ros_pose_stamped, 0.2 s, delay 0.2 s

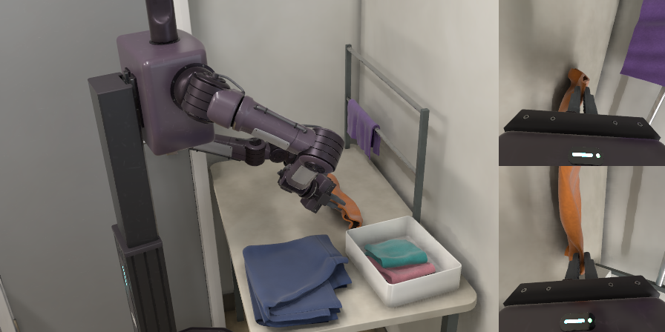R 510 -129 87, 77 -8 -64, 63 -7 77, 9. L 563 63 87, 77 -9 -64, 63 -6 77, 6. Base. Camera -344 -1450 1081, 34 81 -47, 91 -42 -7
right_pose: {position: {x: 0.5101, y: -0.1287, z: 0.0867}, orientation: {x: 0.674, y: 0.603, z: 0.286, w: 0.317}}
right_gripper: {position: 0.0089}
left_pose: {position: {x: 0.5633, y: 0.0632, z: 0.0874}, orientation: {x: 0.671, y: 0.606, z: 0.283, w: 0.319}}
left_gripper: {position: 0.0055}
base: {forward: 0.0000, left: 0.0000, turn_left: 0.000}

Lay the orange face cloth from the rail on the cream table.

right_pose: {position: {x: 0.4894, y: -0.1231, z: 0.0618}, orientation: {x: 0.680, y: 0.608, z: 0.275, w: 0.304}}
right_gripper: {position: 0.0078}
left_pose: {position: {x: 0.5427, y: 0.0692, z: 0.0629}, orientation: {x: 0.677, y: 0.610, z: 0.274, w: 0.307}}
left_gripper: {position: 0.0061}
base: {forward: -0.0002, left: 0.0000, turn_left: 0.000}
